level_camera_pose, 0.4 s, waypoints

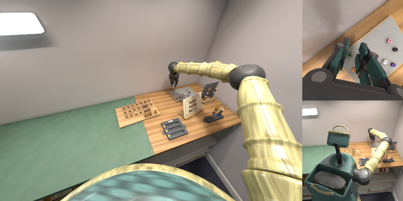R 236 572 866, 23 91 34, 83 0 -56, 25. Base. Camera 669, 0 68 73, 100 0 0
R559643466523591534583500444025 B500500500

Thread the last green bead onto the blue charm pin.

R559657466523591534583500444025
